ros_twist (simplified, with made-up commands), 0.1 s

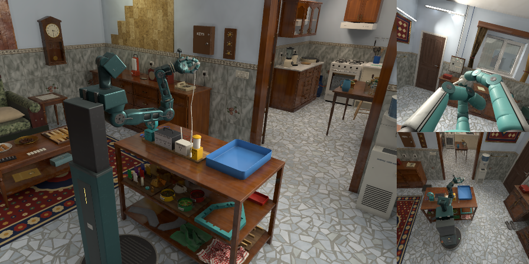R 453 -296 765, 7 -97 25, -96 -13 -25, 20, tips 0 30 107, 11 6 149, -11 6 150. Base. Camera -939 -1239 1040, 77 51 -39, 56 -83 3

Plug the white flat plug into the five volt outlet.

twist: {linear: {x: 0.000, y: 0.000, z: 0.000}, angular: {x: 0.00, y: 0.00, z: 0.00}}
gripper: {position: 0.023}
thumb: {thumb_x: 0.000, thumb_y: 0.000, thumb_z: 0.000}
index: {index_x: 0.000, index_y: 0.000, index_z: 0.000}
middle: {middle_x: 0.000, middle_y: 0.000, middle_z: 0.000}
cmd_vel: {linear: {x: 0.000, y: 0.000}, angular: {z: 0.00}}
